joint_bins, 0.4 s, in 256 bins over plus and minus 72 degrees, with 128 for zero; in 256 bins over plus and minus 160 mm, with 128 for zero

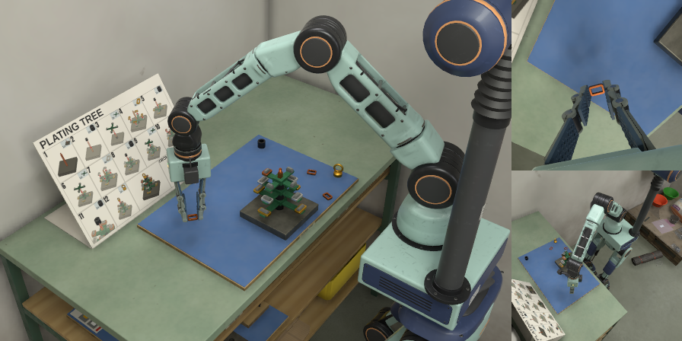R joints -15 42 9 90 -8 48 67, 546 201 95, 1 1 -100, -64 -77 -1, 25. Torso joints 378. Base. Camera -315 1052 1156, 48 -62 -61, -79 -61 0

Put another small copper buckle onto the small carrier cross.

133 106 122 152 135 126 153 35 128 128 128 128
